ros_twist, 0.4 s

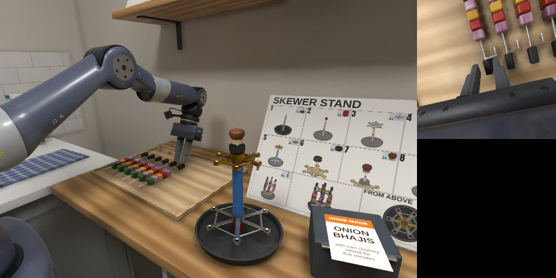R 618 77 965, -42 -1 -91, 0 100 -1, 25. Base. Camera 103 -505 1272, 72 63 -30, 64 -76 -5

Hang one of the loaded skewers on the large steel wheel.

twist: {linear: {x: 0.000, y: 0.000, z: -0.049}, angular: {x: 0.00, y: 0.00, z: 0.00}}
gripper: {position: 0.025}
cmd_vel: {linear: {x: 0.000, y: 0.000}, angular: {z: 0.000}}
